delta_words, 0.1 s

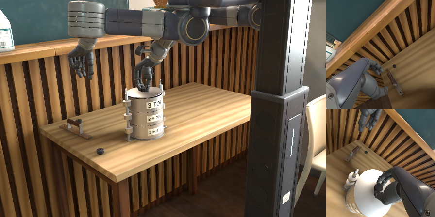R -84 383 1298, -1 100 -1, -67 0 74, 19, tips 17 29 124, 23 64 126, 6 63 125, -10 43 55, -22 42 51. L -308 323 1294, 0 100 0, 67 0 -74, 44, tips 15 -17 124, 24 -76 125, 6 -76 126, -10 -41 66, -21 -39 60. Base. Camera 579, -1 34 94, 100 2 0

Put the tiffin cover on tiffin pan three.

R down 5 close 15t503532487i497481492m500486494r500500500l501500501 L right 0 tipaway 0 open 1t500500500r500499500l500500500 B500500500
